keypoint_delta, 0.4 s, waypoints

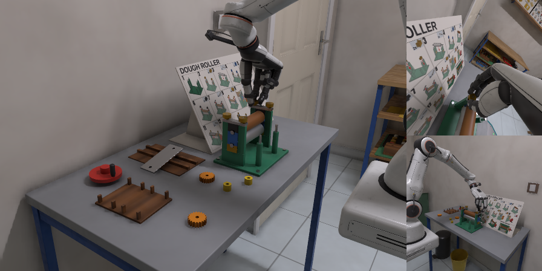R 167 330 1125, 0 100 1, 67 0 74, 13, tips 19 49 176, 34 83 178, 8 86 177, -14 60 80, -31 59 72. Base. Camera 496, 0 38 93, 100 -1 0

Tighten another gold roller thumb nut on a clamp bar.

R501500501506500511494500486t507528490i497487495m500486494r500501499l500500500 B500500500
